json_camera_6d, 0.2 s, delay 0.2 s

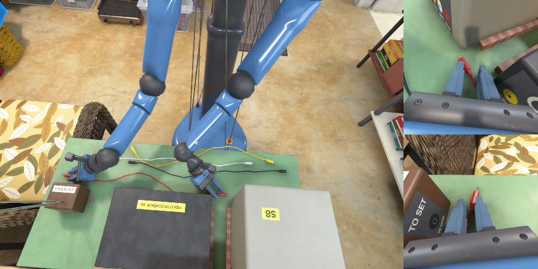R -526 168 843, -83 38 40, -18 -88 44, 20. L 64 235 841, 59 75 29, -65 66 -38, 26. Base. Camera 872, 5 -46 -89
{"right": {"position": [-0.526, 0.168, 0.843], "rotation": [-0.522, -0.295, -0.800, -0.185, -0.877, 0.444], "gripper": 0.020}, "left": {"position": [0.064, 0.235, 0.841], "rotation": [0.475, -0.032, -0.880, -0.653, 0.657, -0.377], "gripper": 0.026}, "base": [0.000, 0.000, 0.000]}

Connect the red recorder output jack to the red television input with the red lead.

{"right": {"position": [-0.527, 0.169, 0.846], "rotation": [-0.522, -0.295, -0.800, -0.185, -0.877, 0.444], "gripper": 0.010}, "left": {"position": [0.064, 0.236, 0.844], "rotation": [0.476, -0.031, -0.879, -0.654, 0.656, -0.377], "gripper": 0.010}, "base": [0.000, 0.000, 0.000]}
